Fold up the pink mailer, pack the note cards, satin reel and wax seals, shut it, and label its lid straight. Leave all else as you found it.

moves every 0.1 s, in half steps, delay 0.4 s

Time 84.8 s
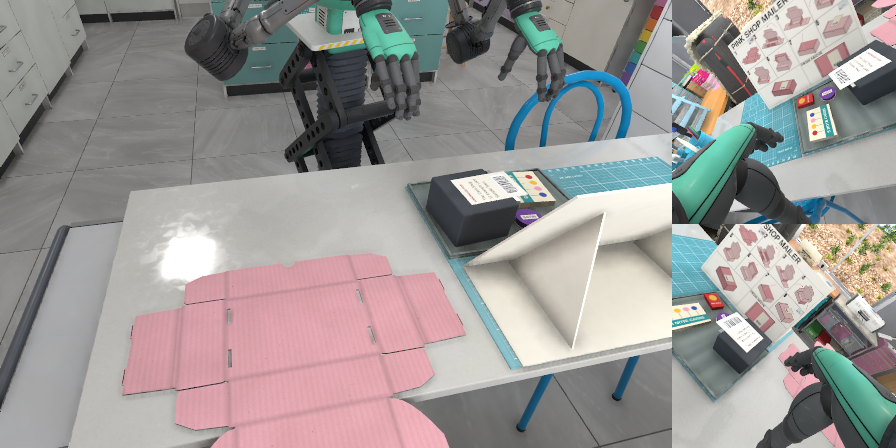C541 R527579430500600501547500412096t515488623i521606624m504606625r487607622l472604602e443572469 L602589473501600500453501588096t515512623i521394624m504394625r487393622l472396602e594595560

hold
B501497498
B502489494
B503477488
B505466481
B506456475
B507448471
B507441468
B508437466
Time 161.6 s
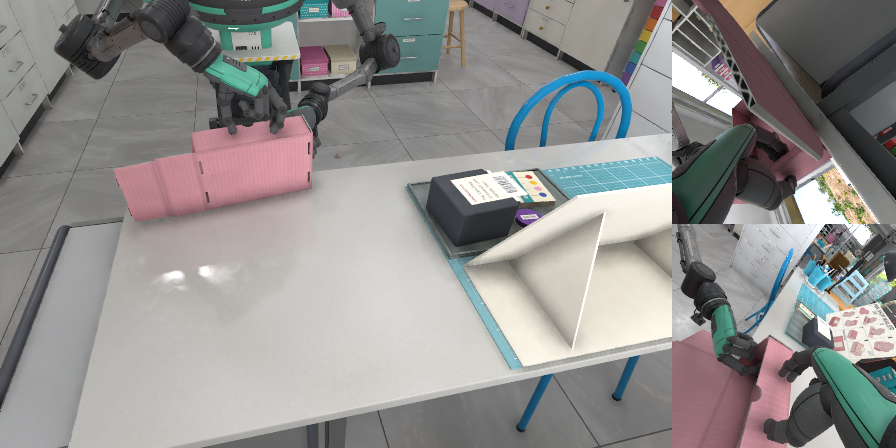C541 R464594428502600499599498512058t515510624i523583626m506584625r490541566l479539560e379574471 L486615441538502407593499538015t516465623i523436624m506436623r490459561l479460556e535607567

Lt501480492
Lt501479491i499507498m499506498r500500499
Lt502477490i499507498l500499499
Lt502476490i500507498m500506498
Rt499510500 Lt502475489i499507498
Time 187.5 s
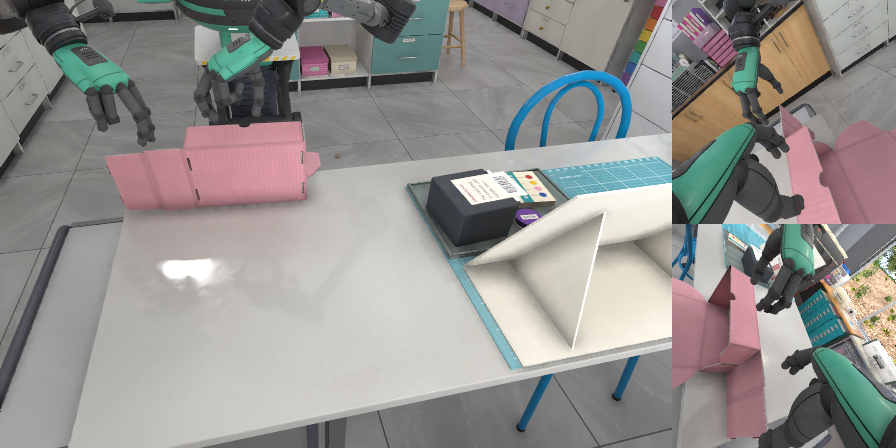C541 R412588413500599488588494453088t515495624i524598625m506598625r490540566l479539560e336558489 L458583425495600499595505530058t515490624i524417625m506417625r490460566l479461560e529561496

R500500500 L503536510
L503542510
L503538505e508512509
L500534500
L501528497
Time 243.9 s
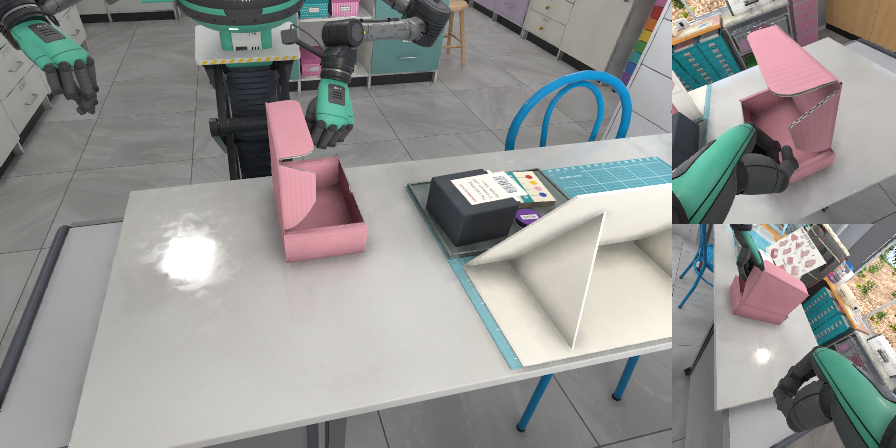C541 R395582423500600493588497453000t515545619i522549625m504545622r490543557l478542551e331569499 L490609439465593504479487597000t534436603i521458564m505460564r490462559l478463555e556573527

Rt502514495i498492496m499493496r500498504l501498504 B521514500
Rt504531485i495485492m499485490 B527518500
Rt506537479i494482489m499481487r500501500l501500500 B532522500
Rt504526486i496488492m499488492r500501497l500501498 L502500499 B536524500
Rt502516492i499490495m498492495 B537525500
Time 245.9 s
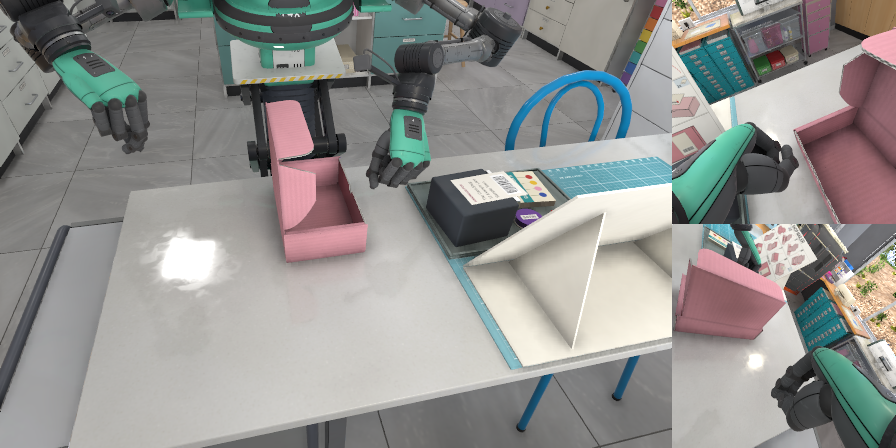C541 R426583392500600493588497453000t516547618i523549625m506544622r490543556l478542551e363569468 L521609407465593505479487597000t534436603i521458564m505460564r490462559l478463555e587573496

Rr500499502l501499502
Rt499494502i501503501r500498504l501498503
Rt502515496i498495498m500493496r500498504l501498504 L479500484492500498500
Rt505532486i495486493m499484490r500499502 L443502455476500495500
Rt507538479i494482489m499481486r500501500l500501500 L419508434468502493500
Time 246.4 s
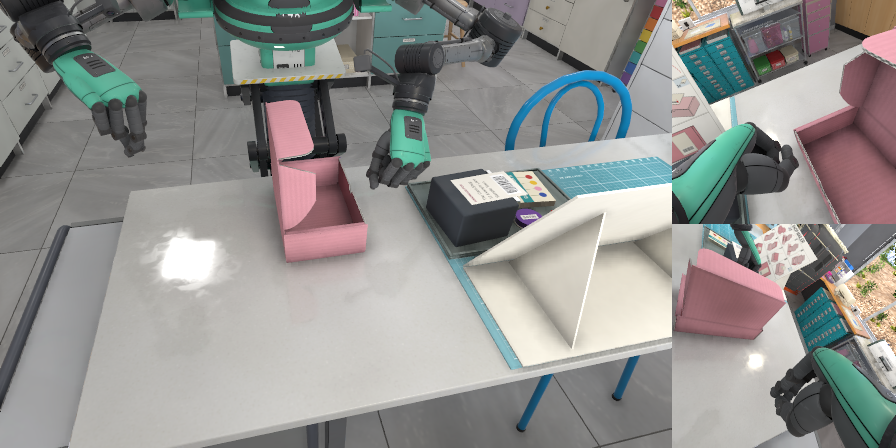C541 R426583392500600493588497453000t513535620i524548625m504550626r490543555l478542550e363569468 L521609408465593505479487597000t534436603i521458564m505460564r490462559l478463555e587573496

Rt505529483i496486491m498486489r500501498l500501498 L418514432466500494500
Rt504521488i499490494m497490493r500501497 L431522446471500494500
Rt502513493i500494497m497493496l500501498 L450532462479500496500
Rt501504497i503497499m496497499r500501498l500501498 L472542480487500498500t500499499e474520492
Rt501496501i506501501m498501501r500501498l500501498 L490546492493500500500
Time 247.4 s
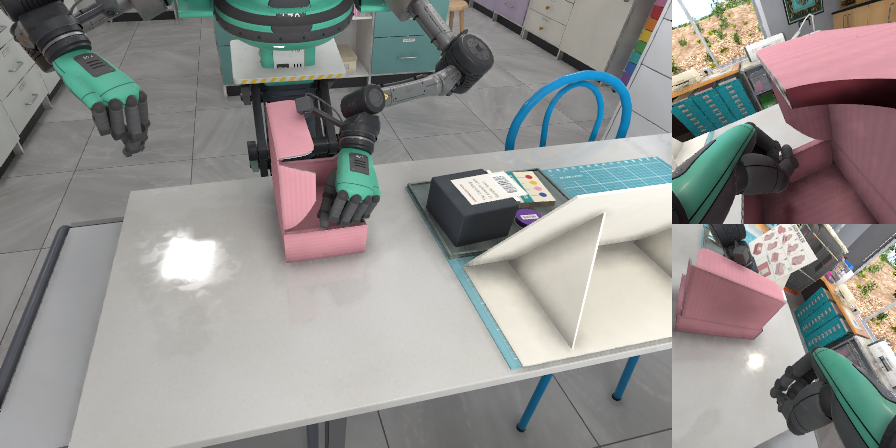C541 R426582392500600493588497453000t514540619i525549625m504549625r490543555l478542550e363569468 L501620389470592477481518596000t535435601i521458564m505460564r490462559l478463555e571584485

Rt505532481i494483489m500484488r500500499l501500500
Rt503520488i496489493m500490493r500501497l500501498 Lt499500502
Rt501510494i498491496m499493496 L501524502
Rt500503497i500493498m498497499r500501498l500500498 L502494503508500505500
Rt497496500i502495499m498502502r499501498l500501498 L509466504508506502500t499501503
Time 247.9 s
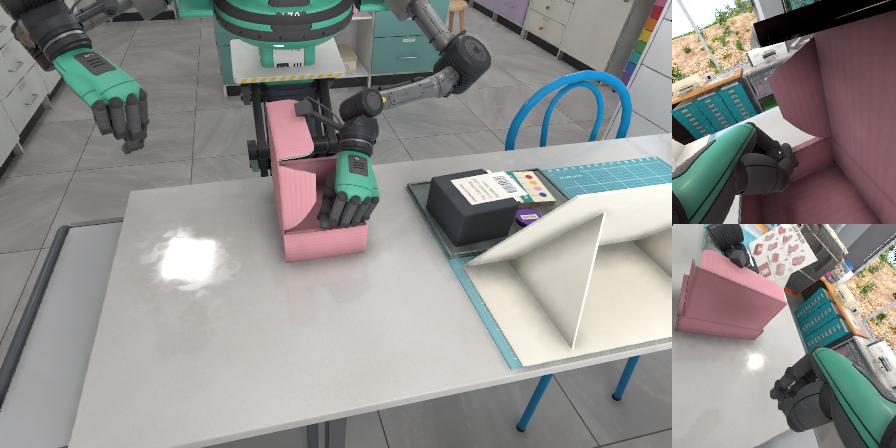C541 R426582393500600493588497453000t515549617i523547624m505545622r490542558l479541553e363569468 L501620389471592474481521596000t535434601i521458563m505460564r490463558l478463555e571585485

Rt496488503i499503501m498506503r499501498 L519444505505516497500e530460496
Rt497486504i500504501m500507504r500501500l500501500 L535444512506530490500t500500499
Ri501503501r500499502l501499502 L549456520508544486500
Ri500501501r500498504l501498504 L557466522510554482500t500499498
Rt501514495i497492497m500493496r500498504l501498504 L563472523510560478500
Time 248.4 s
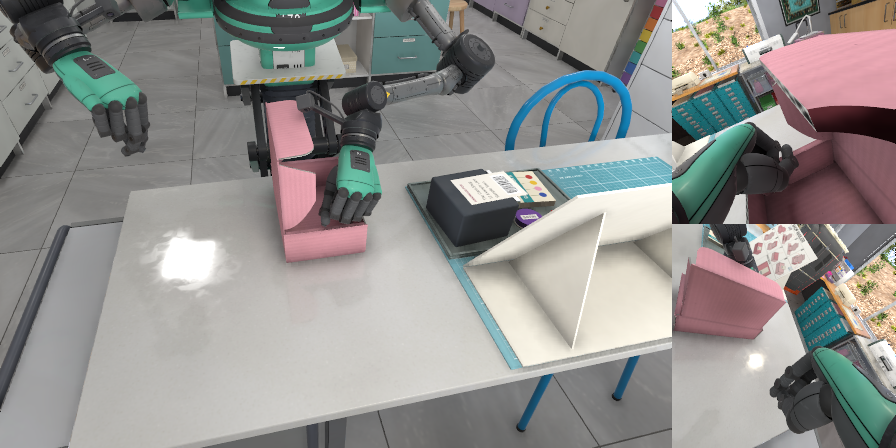C541 R426583392500600493588497453000t516546617i525548625m504544622r490543555l478542550e363569468 L502616390471593479484517597000t534435603i521458564m505460564r491462559l478463555e572583485

Rt504531486i494483492m499485490 L565474524512562477500
Rt506537480i493480489m499481487r500501500l500501500 L565472524512562477500
Rt505527485i497485492m498485490r500501497l500501498 L551478519509550483500
Rt503520489i500488494m497489493 L525488511505526492500
Rt501512494i500493497m497493496r500501498l500501498
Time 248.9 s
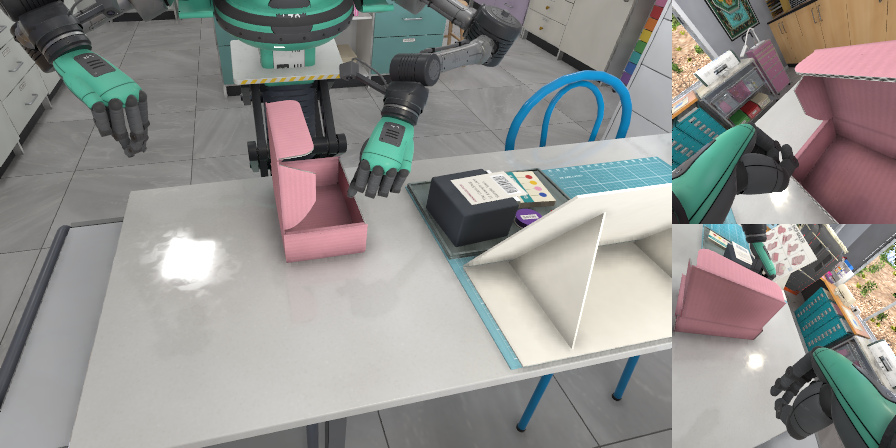C541 R426583392500600493588497453000t514540619i523547625m504547624r490542559l479540553e363569468 L516606396482598496529509595000t534435602i521458564m505460564r491462559l478463555e583570487

Rt500505497i503496499m497497499r500501498l500501498
Rt501496501i506500501m499501501r500501498
Rt499489503i503505502m502505503r500501498l500501498 Lt500501502i500502504m500500501
Rt499490503i501505501r500500501l501499501 Lt499513512i499508524m500501512r500500501
Ri500502501m501503501r500499503l501499503 Lt497539522i500488552m500489540r500499503l501499501
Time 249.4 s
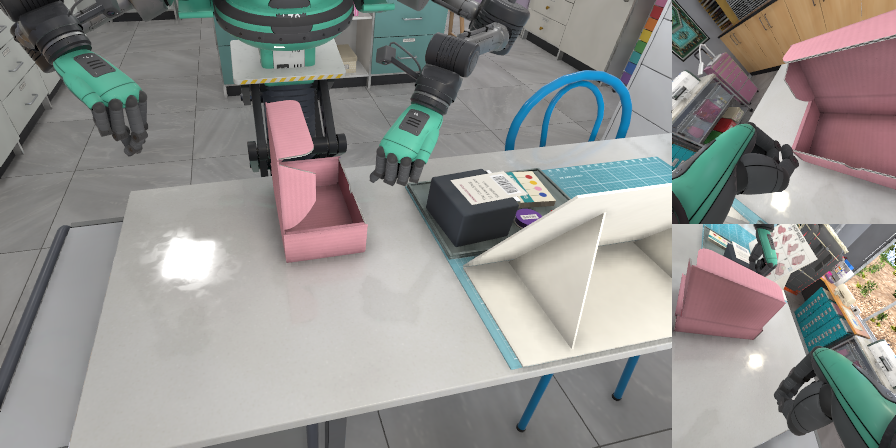C541 R426583392500600493588497453000t513544618i523547624m503546623r490543556l478542551e363569468 L524603399492600505555500584000t534435602i521458564m505460564r491462559l478463555e586564488

Rt500498501m501500500r500498504l501498504 Lt487562520i503450558m500459557r500499504l501499502
Rt501501501i499499500m501499499r500498503 Lt487558509i505431537m501436546r500498506l501499504
Ri499498499r500499502l500499502 Lt486541499i503449509m501444521l501500502
Rt502502501m500499499r500500502 Lt490520496m501470502l500499503
Rt501502501 Li500492498m501489499l500499501
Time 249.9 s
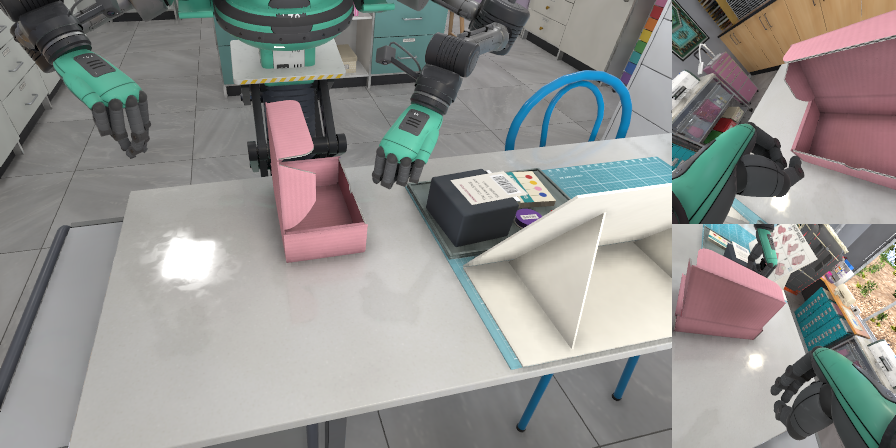C541 R426583392500600493588497453003t513533621i525552626m505551626r490543557l478541552e363569468 L524603399492600505555500584006t531470624i521448616m505451604r491462561l478462556e586564488

Rr500500501l501500501
Rt501510497i499495498m500495497
Rt504526489i496487494m499487493
Rt506538478i494480489m498481487r500500498l500500499
Rt505531482i495484491m498485490l500501498
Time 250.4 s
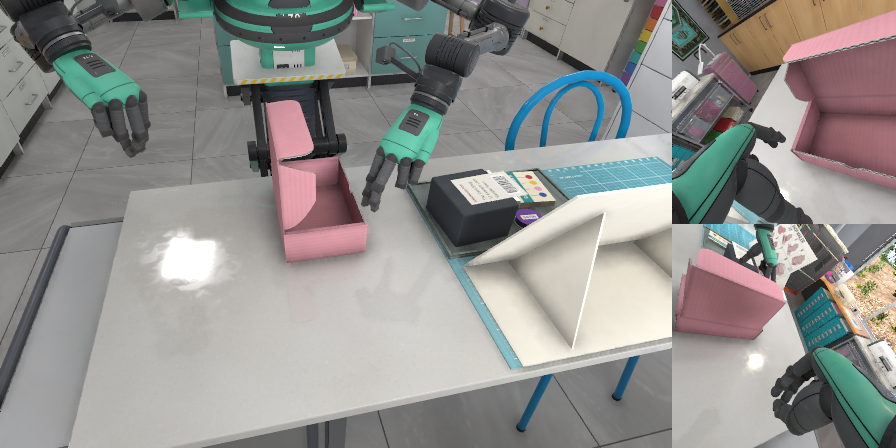C541 R426583392500600493588497453000t514536623i524550625m505550625r490542560l478540554e363569468 L524603399492600505555500584096t516512623i524395624m507394625r491460566l479461559e586564488

Rt503522488i497487493m498490493r500501497
Rt502513493i498492496m498494496r499501497l500501498
Rt500504498i499497499m499498499l500501498
Rt499496501i500501501m500502502r500501498
Rt499490502i501502501m502506503r500501498l500501498
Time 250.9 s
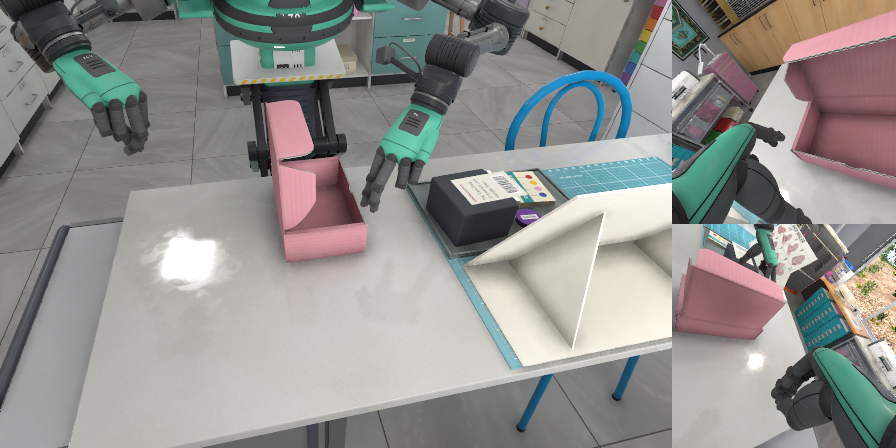C541 R426583392500600493588497453000t515544620i523547624m506546623r490542559l479541553e363569468 L524603399492600505555500584096t515512623i524394624m507394625r491460566l479461559e586564488

Rr500501500l501500500
Ri500501500r500499502l501499502
Rt501514495i497493497m500493496r500498504l501498503
Rt504531485i495485492m499484490r500499502
Rt506537479i494481489m498481487l500500499
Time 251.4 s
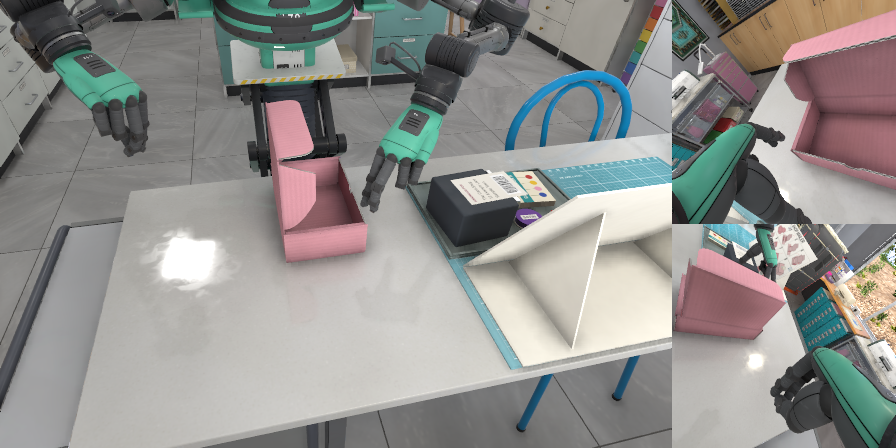C541 R426583392500600493588497453000t514537621i525550625m505550625r490543556l478542551e363569468 L524603399492600505555500584096t515512623i524394624m507394625r491460566l479461559e586564488

Rt504526486i497485492m498487491r500501497
Rt503517491i500489494m498491494l500501498
Rt501509495i500493497m498495497l500501498
Rt500501499i500498500m497499500r500501498l500501498
Rt499492502i499504503m497503502r500501498l500501498
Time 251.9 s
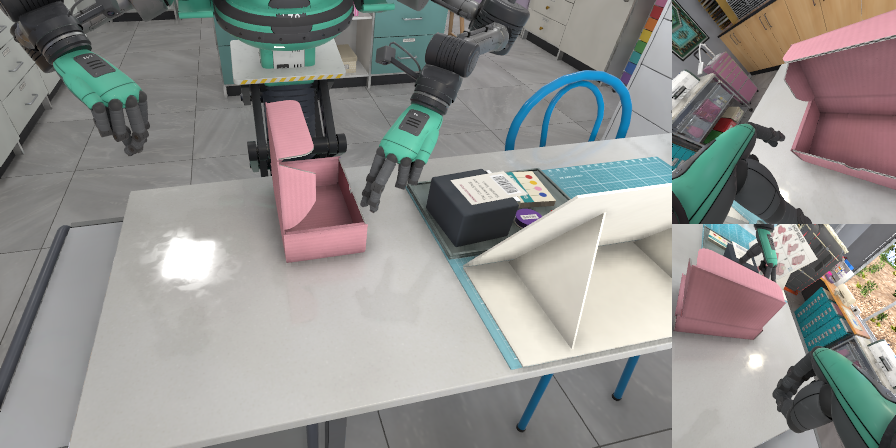C541 R426583392500600493588497453000t514544619i521548624m506547623r490542558l479541553e363569468 L524603399492600505555500584096t515512623i524394624m507394625r491460566l479461559e586564488

Rt499490503i500504502m500504503r499501499l500501500
Rt499492502m500503502r500499502l501499502
Rt500503499i499498499m500498499r500499504l501498504
Rt503523490i496488494m500488492r500499504
Rt506537480i494481489m499481486r500500501
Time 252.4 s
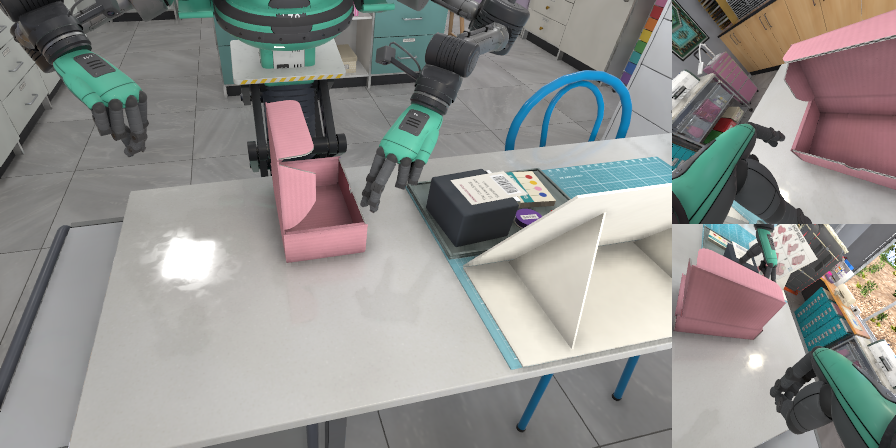C541 R426583392500600493588497453000t515538621i525550626m505550625r490543555l478542549e363569468 L524603399492600505555500584096t515512623i524394624m507394625r491460566l479461559e586564488

Rt505531483i495485491m498485489r500501498l500501499
Rt503521489i496490494m497490493l500501498 L510498506499504498500t500494501i499503501m500504500
Rt502513494i499492497m498493497r500501498 L547492521499516498500i499505501m500506500
Rt500504498i501495499m497497499r499501498l500501498 L584486536499528498500
Rt499496500i502499500m498501501r499501498l500501498 L603482544497534499500t500496501i500501500m500501500
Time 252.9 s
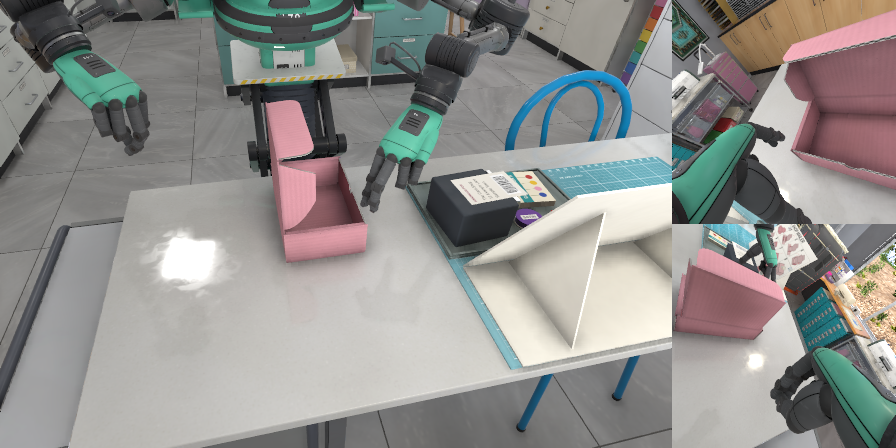C541 R426583392500600493588497453000t515544619i522547624m506547623r490542558l478541553e363569468 L524603399492600505555500584096t515512623i524394624m507394625r491460566l479461559e586564488

Rt499489503i501504502m501505503r500501498 L604484546497534499500t500500501i500501500m500501500e532480553
Rr500499500l500500501 L604484546499534498500
Rm501503501r500498503l501499503 L601484545498536497500
Rt502515494i497491496m500492495r500498504l501498504 L602492547499536498500
Rt505532484i494483491m499484489 L604498546499536498500
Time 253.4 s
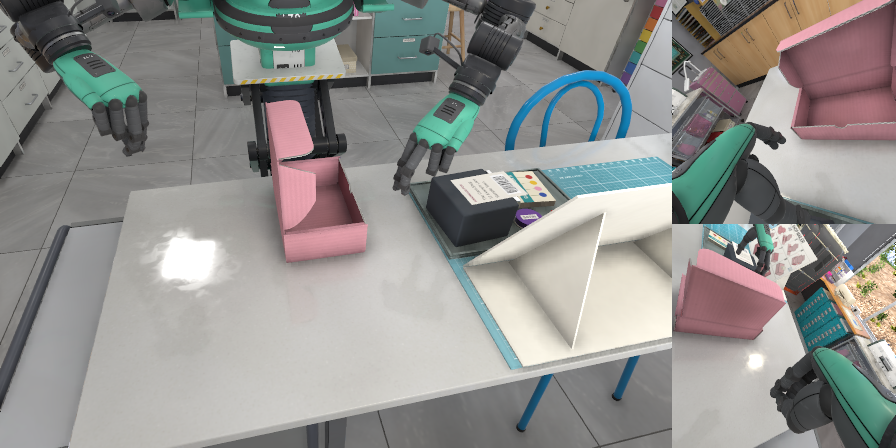C541 R426583392500600493588497453000t514542619i524548625m504547624r490544555l478542550e363569468 L542600406495600504570501571092t515505624i523399625m507399625r491460566l479461559e591562496

Rt506537479i493480489m499482487r500501500l501500500 L605506545497536499500
Rt504526485i496486492m499487491r500501497l500501498 L604512546497536499500
Rt502518490i497489495m498491494 L605516547497534499500
Rt501511494i499493497m498495497r500501498l500501498 L604516546497534499500e504492502
Rt499503498i501496499m497499500r500501498l500501498 L604518546499536498500
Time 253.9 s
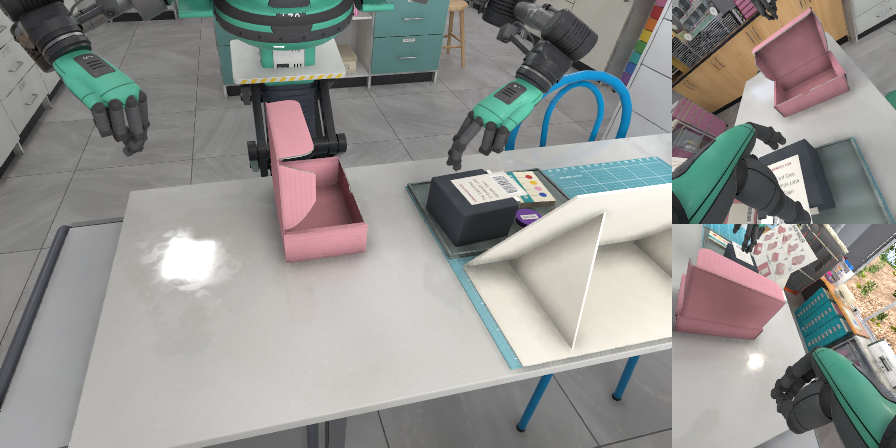C541 R426583392500600493588497453000t515544619i523547624m506546623r490542559l478541553e363569468 L571598419498600502590501543092t515506625i523400625m507400625r491460566l479461559e597558508

Rt498494501i501501501m498502502r500501498 L594514542499532498500
Rt498488503i501504502m501505503 L557508526499520498500
Rr500499501l501499501
Rt499493502i500501500r500499503l501499503
Rt502516494i497492496m500492495r500498504l501498504
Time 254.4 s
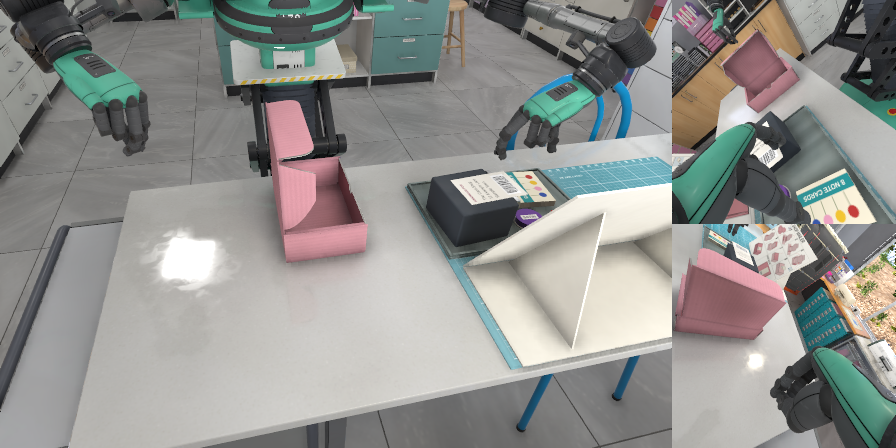C541 R426583392500600493588497453000t515544619i525548625m503547623r490544555l478542550e363569468 L598603430499600500599501513092t515506625i523400625m507400625r491460566l479461559e598558508

Rt505533484i495484491m499484489 L500504500
Rt506537479i495484490m499481487r499500500l501500500 L504522502
Rt505528485i497487492m499486491r500501498l500501498 L506542506
Rt504520490i499489495m497490494 L503558505
Rt502512494i500494497m498494496r500501498l500501498 L502566503
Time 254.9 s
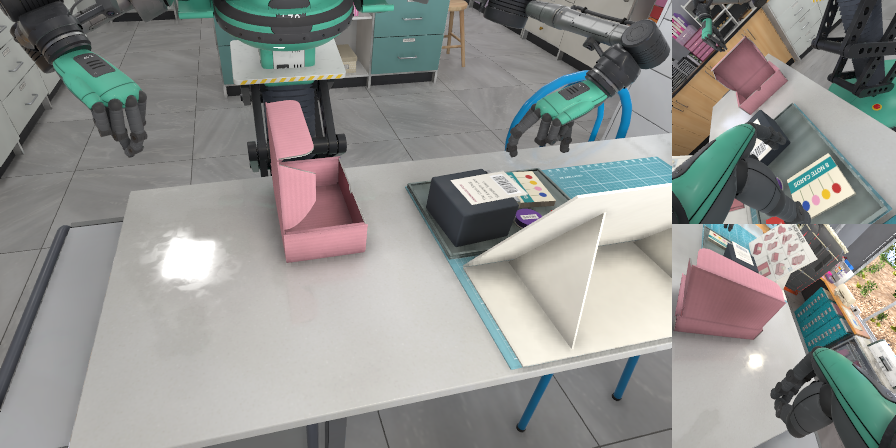C541 R426583392500600493588497453000t513540620i523545624m504547623r490542558l479541553e363569468 L600603432500600500599500510092t515506625i523400625m507400625r491460566l479461559e597558508

Rt501504497i502497499m497498499r500501498l500501498 L501566502
Rt500495500i503501501m497501501r499501498 L500560500
Rt500489502i502505502m500504503r500501498 L500548500
Rr500500501l500499501 L500532500
Rt501503500i499497499m500498499r500499503l501499503 L500516500
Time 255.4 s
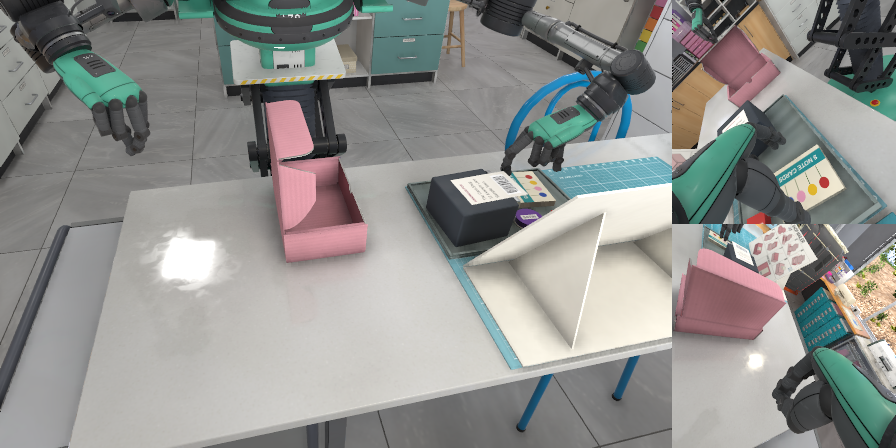C541 R426583392500600493588497453000t514544619i523547624m504548623r490543556l478542551e363569468 L601618433500600500599500510092t515506625i523400625m507400625r491460566l479461559e596562507

Rt503523491i497489494m500487492r500498504l501499504 L500506500
Rt506537480i494482489m499481486r500499502l501500502 L500502500
Rt505532481i494485490r500500499l500500499
Rt503523487i495491495m496489492r500501497 Lt500499499i500503500m500504500
Rt502515492i498493497m498492495l500501498 Lt500493499i500509500m500510500
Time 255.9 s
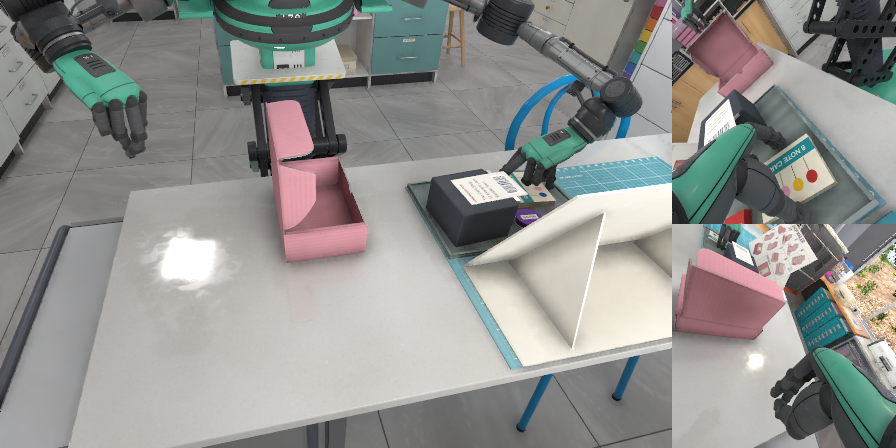C541 R426583392500600493588497453000t515541619i524546624m506547624r490542557l478541552e363569468 L601626432500600500599500510092t515506625i523400625m507400625r491460566l479461559e595565506

Rt501507496i500497499m497496498r500501498l500501498 Lt500490499i500512500m500513500
Rt499499500i500501501m497500501r500501498l500501498 Lt500489500i500511500m500512500
Rt499490502i500505502m498504502r499501498 Lt500487500i500511500m500512500
Rt499489503m500504503r499500500l501500500 Lt500496500i501500500m500501500
Rr500499503l501499502 Lt500483500i500504500m500505499r499499499l500500499
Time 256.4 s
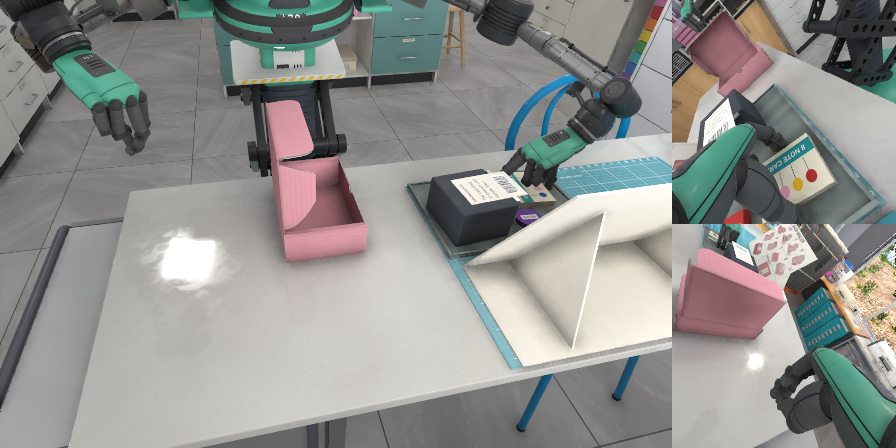C541 R426583392500600493588497453000t515544618i525546624m506547623r490543555l478542551e363569468 L601626432500600500599500510076t515500624i523409626m507409625r491460566l479461559e595565506

Rt502514495i498492497m500492496r500498505l501498504 Lt501470498i499510500m499510498r500500497l501500497
Rt505532485i495483492m499483489r500499503 Lt502464496i499516499m499516497
Rt506537479i493481489m499481486r500500501l500500501 Lt502466496m499517497r500500497
Rt504526486i496485492m499487491r500501498l500501498 Lt502466495i499518499m500518497r500500497l501499498
Rt502518490i500487493m497492494 Ll500500498
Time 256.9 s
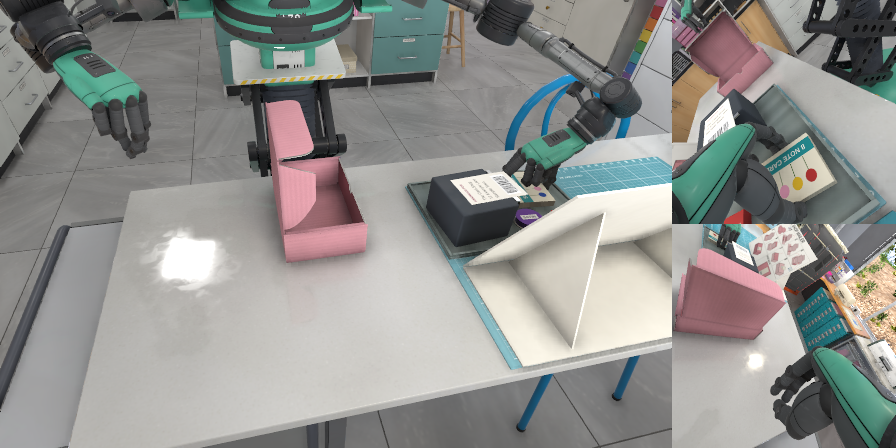C541 R426583392500600493588497453002t514534621i525551626m504551626r490543556l478542551e363569468 L601626432500600500599500510070t515496624i524412625m507412625r490460565l479461559e595565506

Rt501510494i500492496m498495497r500501498l500501498 Lr500500497l500500498
Rt499503498i503495499m497499500r500501498l500501498 Lr500500497l500500498
Rt499495501i506501501m498504503r500501498
Rt498488503i502504501m501507504r500501498l500501499
Rr500500501l501499501 Lr499499498l500499498
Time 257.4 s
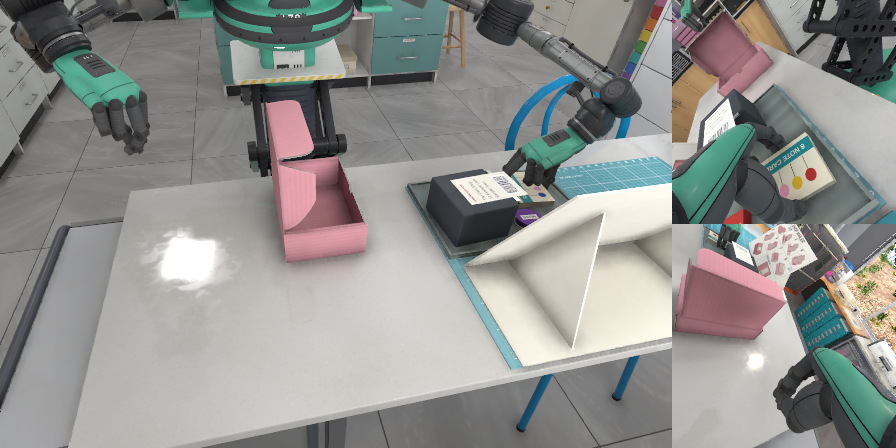C541 R426583392500600493588497453000t515543619i518549624m507545622r490543556l478541551e363569468 L601626432500600500599500510068t515495624i524412625m507412625r491460561l479461555e595565506

Ri501504501m501503501r500499503l501498503
Rt502516495i498495498m499491495r500498505l501498504
Rt505533485i496486493m499483489r500499503 Lr500498499l500499499
Rt506537480i495484490m499481487r499500500l500501500
Rt505527485i497487492m500488492r500501497l500501498 L498490501
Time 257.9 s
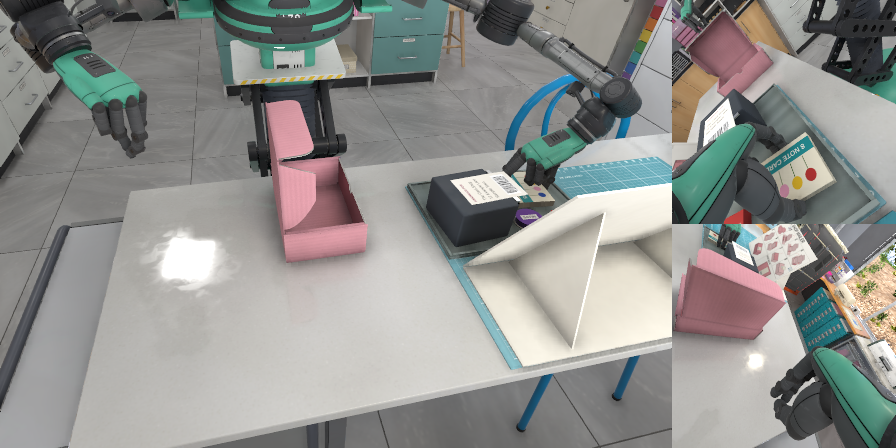C541 R426583392500600493588497453001t513533621i524548625m505551626r490543556l478541551e363569468 L601626432500600500599500510068t515495624i524412625m507412625r490460557l479460552e595565506

Rt504519490i500490494m498491494 L500456500e507478508
Rt502511494i500495497m498495497r500501498l500501498 L500420500
Rt500503498i501499500m497499499r500501498l500501498 L493406500
Rt498494501i501503502m498503502r499501498 L479412496
Rt499488503i502505502m501505503 L460424487
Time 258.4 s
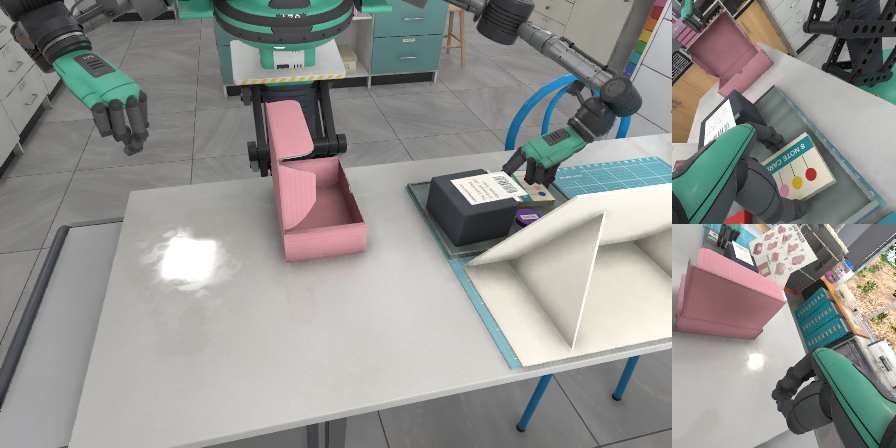C541 R426583392499600493588497453000t515543619i523546624m507546623r490543556l478541551e363569468 L601623432500600500599500510068t515495624i524412625m507412625r490458556l478459551e596563507

Ri501504501r500499501l501499502 L438438481
Rt500503500i499497499m500497499r500498504l501498503 L416458476
Rt503524490i496489494m499488492l501498504 L401476470500498500500
Rt506538480i494483490m499481487r500500502l501500502 L394490465500496500500e494504482
Rm497484488r500501499l500501500 L394498465501494502500e491504477
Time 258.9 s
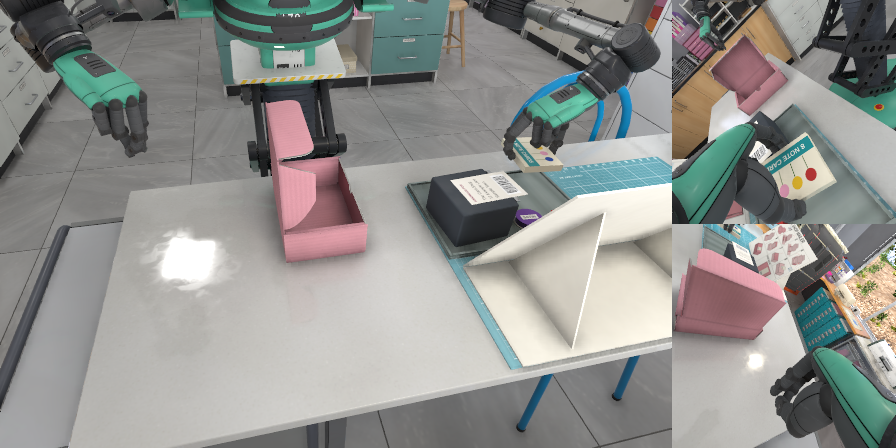C541 R426583392500600493588497453000t514537620i525550626m504550625r489544554l478542550e363569468 L595603431500600500599500510068t515495624i524412625m507412625r490458556l478459551e597558509

Rt504523487i496490494m496488492r500501497l500501498 L393502464499494503500
Rt502515492i498493497m497491495 L391504465498496501500
Rt501507496i500497499m497496498r500501498l500501498 L390508467500496500500
Rt500499499i502500501m496500500r500501498l500501498 L392508466500494500500
Rt499491502i502504502m497504502r500501498 L393510464498494501500e474512455
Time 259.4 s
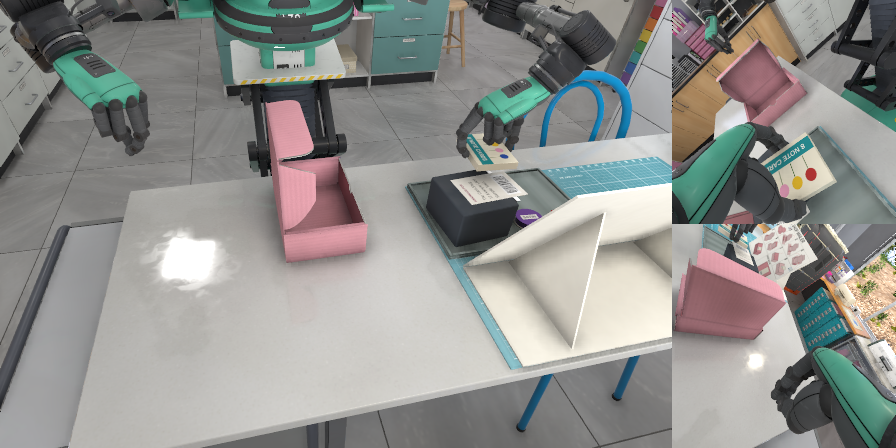C541 R426583392500600493588497453000t514544619i523546623m507547623r490543558l478541553e363569468 L569598422500600501599500513068t515495624i524412625m507412625r490458556l478459551e596559505

Rt500490503i501505502r500500499l501500500 L393512464498496501500
Ri501503501r500499502l501499502 L392512466498496501500
Rt502514495i497492497m500492496r500498504l501498504 L403512469498496501500t503466495r500499500
Rt504532484i494483491m499484489 L440506482
Rt506537479i493480488m499481486r500500501l500500501
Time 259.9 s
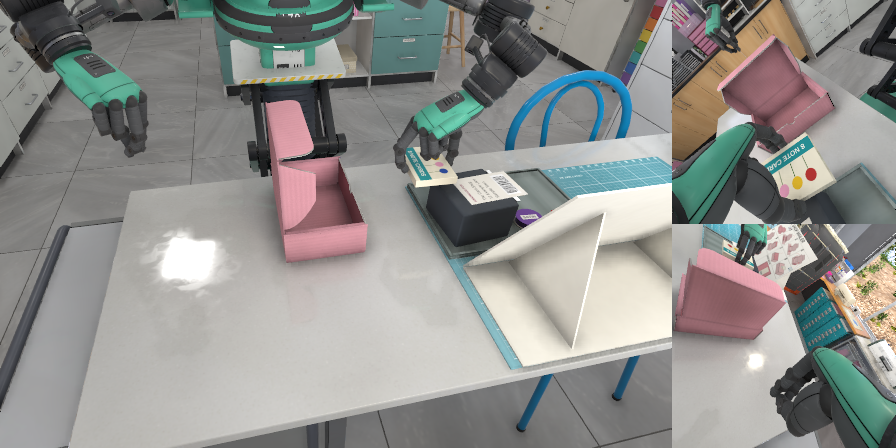C541 R426583392499600493588497453000t514539619i525550626m504550625r490544554l478542550e363569468 L540601413500600501598500518068t515495624i524412625m507412625r490458556l478459551e590563494

Rt504526486i496486492m498487491r500501498l500501498
Rt502518491i498489495m498491495
Rt501510494i500493497m498495497r500501498l500501498
Rt499502498i500497500m497499500r500501498l500501498
Rt498494501i499503502m498502502r500501498 L469500495
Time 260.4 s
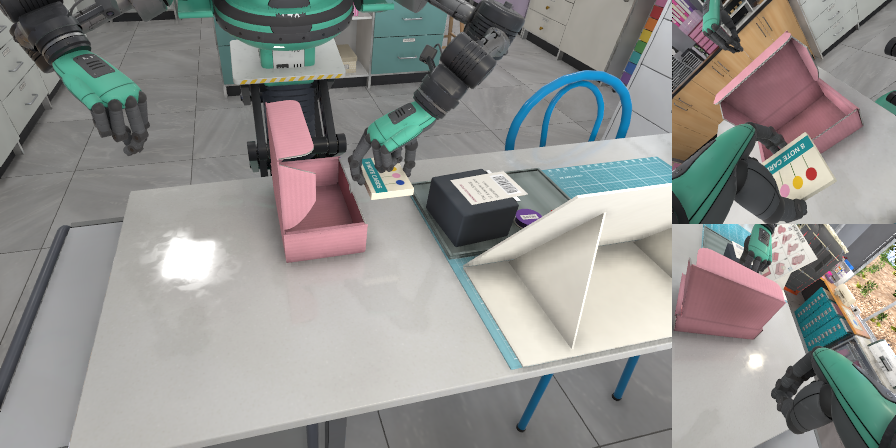C541 R426583392500600493588497453000t516545618i523547624m506546622r490542558l478541553e363569468 L524603408500600500598500520068t516495624i524412625m507412625r490457556l478459551e583565484

Rt498488503i500505502m501505503l500501499 L422500486e469500463
Rt498489503r500500501l501499501 L398504481
Rt499493502i500502500r500499503l501498503 L404512483
Rt502515495i497493497m499492496r500498505l501498504 L425524487500498500500
Rt505533485i495485492m498484490r500499503 L446532490
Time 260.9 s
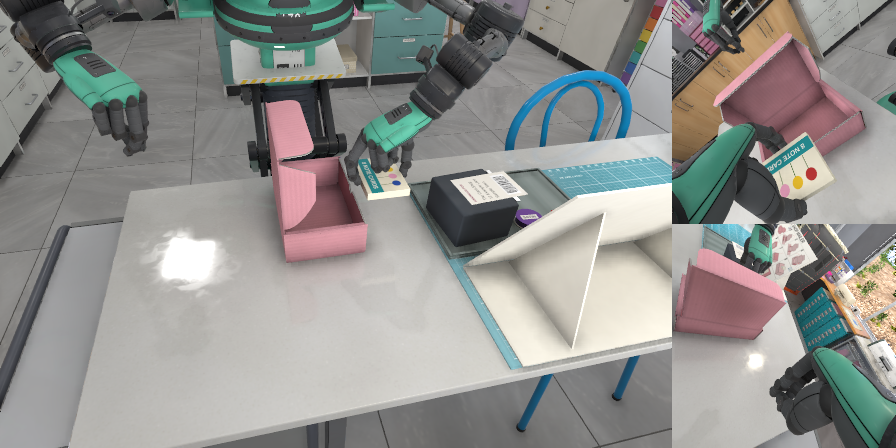C541 R426583392499600493588497453000t515540619i525549625m504548625r490544554l478543549e363569468 L517603407500600500598500519068t516495624i524412625m507412625r490457556l478459551e580566481

Rt506537480i495484490m499481487r499500500l500501500 L464542494
Rt505528484i497486491m499487490r499501497l500501498 L475548496
Rt503520489i500488493m497491493 L486558499
Rt502512494i501493497m497494497r500501498l500501498 L493566500
Rt500503497i502497499m497498499r500501498l500501498 L498562501e491518505
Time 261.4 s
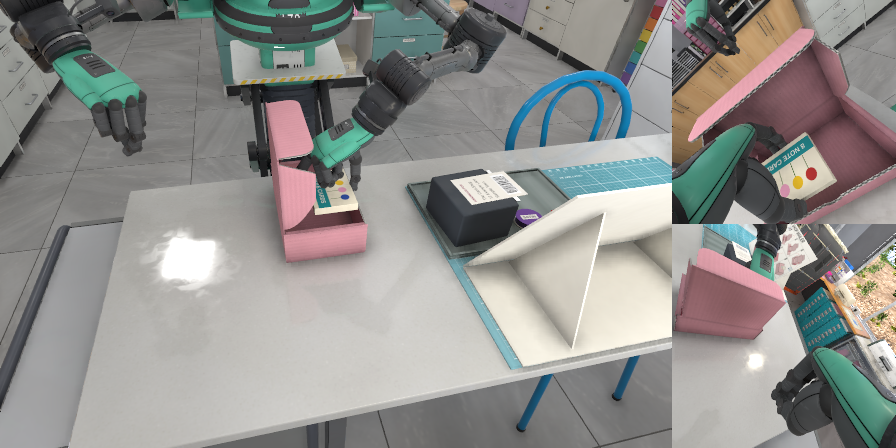C541 R426583392499600493588497453000t514543619i520548624m507546623r490542559l478541553e363569468 L498610403500600500598500520068t516495624i524412625m507412625r490457556l478459551e570569473

Rt499495500i503501501m498502501r500501498 L498548501e495512503
Rt499488503i501504502m502506503r500501498 L500532500
Rm501505503r500499501l501499501 L501520502t501468495i499517499m499517497
Rt500502500i499497499m500498499r500498504l501498503 L500506500t500484499i499508500m500508499
Rt503523491i496487494m500487493l501498504 Lt500500501i500499500m500500501
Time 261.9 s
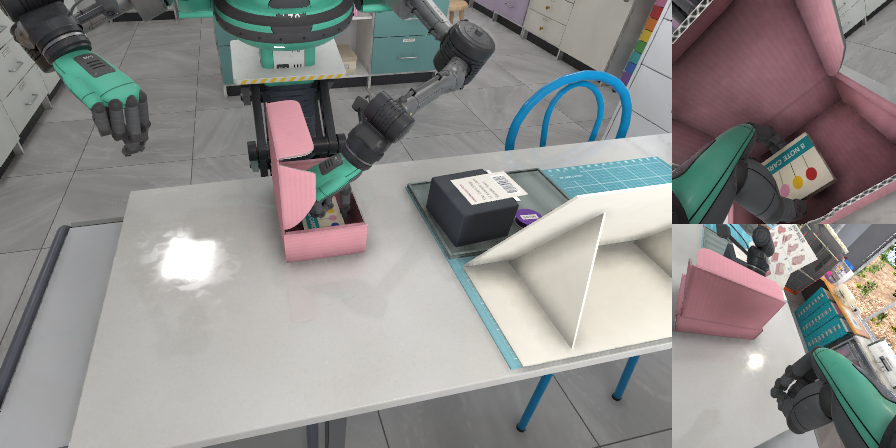C541 R426583392500600493588497453000t515544618i524548624m503546623r490543555l478542550e363569468 L496624403500600500598500520068t516495624i524412625m507412625r490457556l478459551e567574474

Rt506538480i493480489m499480487r500500502l501500502 Lt500501500m500499500
Rt505532482r500501499l500501500 Lt500501500i500498500m500498500
Rt503523488i496490495m496488492r500501497l500501498 Lt500501500i500498500m500497500
Rt502515492i498493497m498491495 Lt500502500i500497500m500496500
Rt501507495i501496498m497495497r500501498l500501498 Lt500505500i500495500m500493500r500500503l501502502
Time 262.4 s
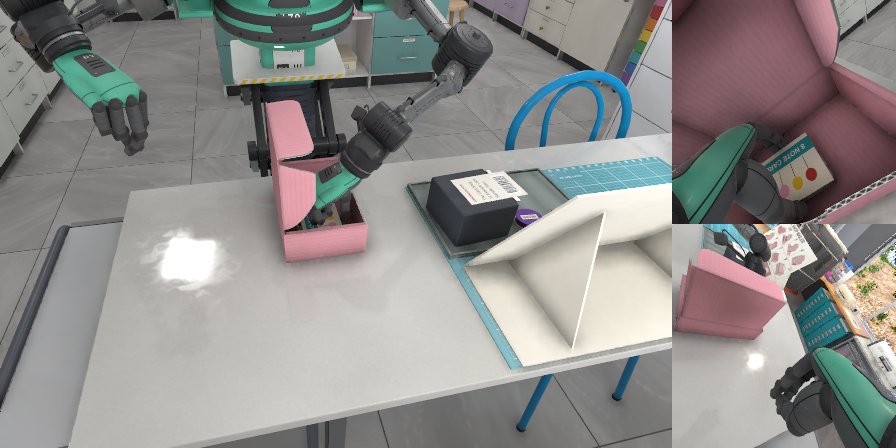C541 R426583392500600493588497453000t515543619i524545623m507547624r490542558l478541553e363569468 L496628403500600500598500520072t516498625i524411625m507412625r490457556l478459551e566575474

Rt500499499i504498500m497500500r500501498l500501498 Lt499503500i500497500m500492501r500501504l500502505
Rt498491502i501504502m498504502r500501498 Lt499501500m500492501r500502507
Rt499489503i501505502r499500500l501500500
Rr500499503l501499502 Lm499494500r500500503l501500502
Rt502513495i498493497m499492496r500498504l501498504 Lt500499500r500500502
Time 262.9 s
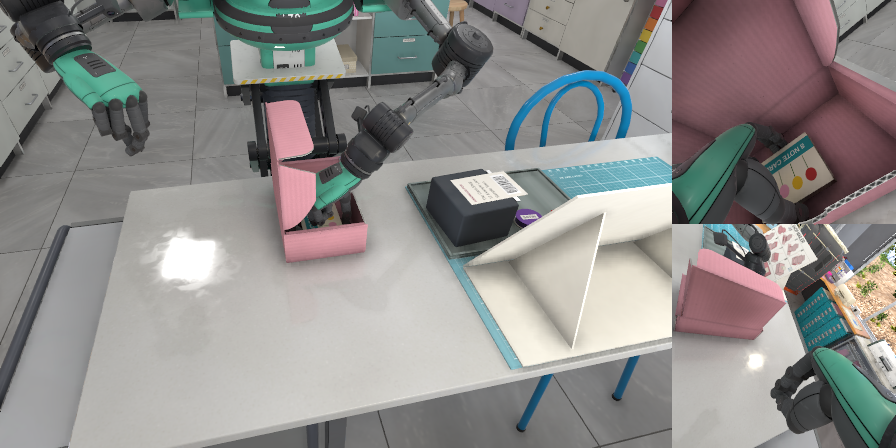C541 R426583392500600493588497453000t514544618i524547624m504547624r490543555l478542550e363569468 L496628403499600500598501520081t516502624i524406625m507407625r490457559l479460553e567576474

Rt505532485i495483491m499484489 Lr500500502l501500502
Rt506537480i493480489m499481487r500500501l500500501 Lm500498500
Rt504526486i497485492m499487491r500501498l500501498 Lm500499501r500501501l500500502
Rt503518490i500487494m498491494 Lr500501501l500500502
Rt501510494i500492497m497495497r500501498l500501498 Lm500500501
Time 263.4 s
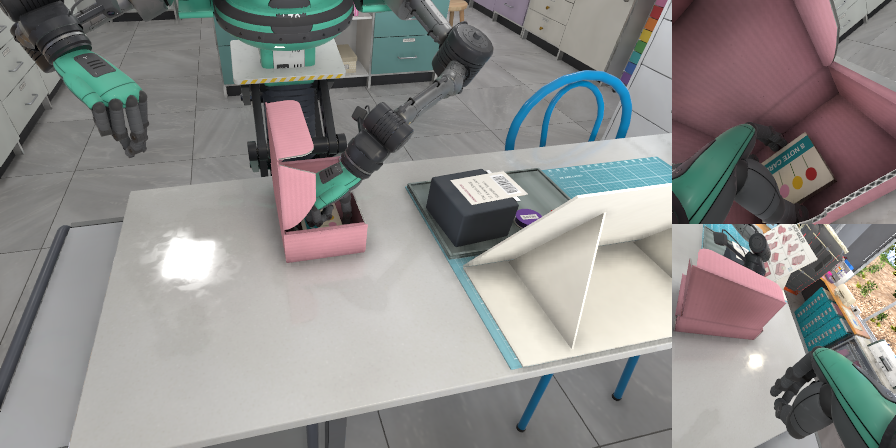C541 R426583392500600493588497453000t514543618i522547624m504546623r490542558l478541553e363569468 L496628403499600500598501520082t515501624i524406625m506402625r490459564l479461557e567576475

Rt500503498i504495499m497499500r500501498l500501498
Rt500495501i507501501m498503502r500501498 Lm501500500
Rt499488503i502504501m502506504 L501478502m501501500
Rr500499501l501499502 L503436501
Rt500502499i499498499m501498498r500498504l501498503 L506410499m500502500
